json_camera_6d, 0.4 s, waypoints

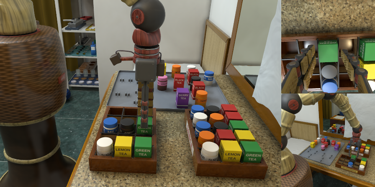R 12 62 702, -2 90 44, -5 44 -89, 55. Base. Camera 459, 2 -90 -44
{"arm": {"position": [0.012, 0.062, 0.702], "rotation": [0.999, 0.038, -0.038, -0.051, 0.443, -0.895], "gripper": 0.055}, "base": [0.000, 0.000, 0.000]}

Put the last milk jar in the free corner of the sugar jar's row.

{"arm": {"position": [0.045, 0.011, 0.733], "rotation": [0.999, 0.039, -0.038, -0.051, 0.443, -0.895], "gripper": 0.055}, "base": [0.000, 0.000, 0.000]}
